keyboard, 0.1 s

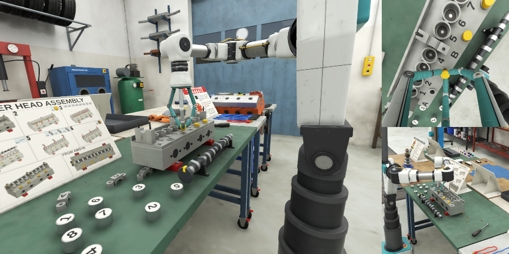R -36 160 711, 1 100 1, 87 0 -49, 16, tips 0 -15 198, 12 8 198, -12 8 198. Base. Camera 1083, -1 23 97, 100 4 0

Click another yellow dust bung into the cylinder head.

> f4 z7
